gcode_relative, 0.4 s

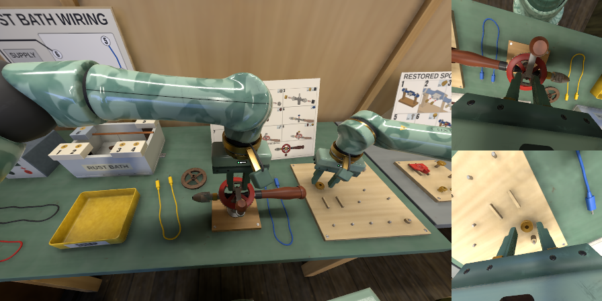R 396 -389 44, 0 0 -100, 45 89 0, 41. L 372 -87 153, -2 0 -100, 15 99 0, 23. Base. Head -12 44. Camera 168 -17 475, 70 -14 -70, -20 -98 0

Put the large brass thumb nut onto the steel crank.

T1 G91 G1 X0.6 Y0.7 Z-7.6
T2 G91 G1 X-0.2 Y0.4 Z-10.1 A0.0 B0.0 C0.0 S14.3
